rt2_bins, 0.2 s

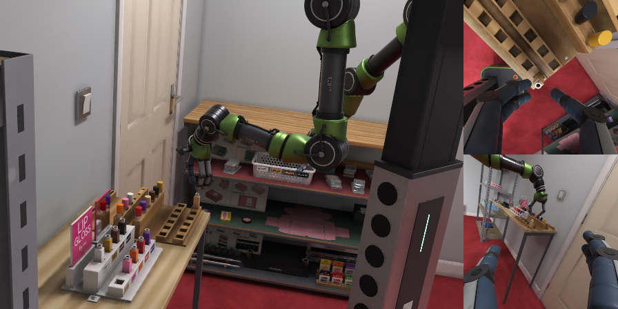R 469 -92 113, -3 100 2, 90 2 43, 126, tips 0 -75 146, 12 74 147, -12 74 147. L 418 356 102, 0 1 -100, 100 -5 0, 30, tips 0 24 145, 12 -23 147, -12 -23 146. Base. Camera -835 1248 705, 74 -60 -31, -61 -79 10

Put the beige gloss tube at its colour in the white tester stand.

0 128 128 128 128 128 128 0 128 128 128 128 128 128 128 128 128 129 126 123 128 128 128 195 128 128 128 128 128 128 128 128 128 128 128 128
